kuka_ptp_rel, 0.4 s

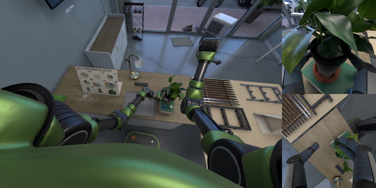R joints 4 37 94 155 104 7, 630 -329 408, -25 -16 -96, -86 49 14, 52, tips 0 -35 145, 12 34 147, -12 34 147. L joints -22 14 62 82 -74 -2, 554 -168 174, 52 -81 -27, -84 -54 0, 78, tips 0 49 145, 12 -47 146, -12 -44 146. Torso joints 719. Base. Head 11 62. Camera 99 11 955, 46 9 -88, 19 -98 0

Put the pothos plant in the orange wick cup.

R: GRIP(52.0)
L: PTP_REL {A1 0.16, A2 2.06, A3 -7.36, A4 1.75, A5 0.56, A6 -6.09}
L: GRIP(63.4)
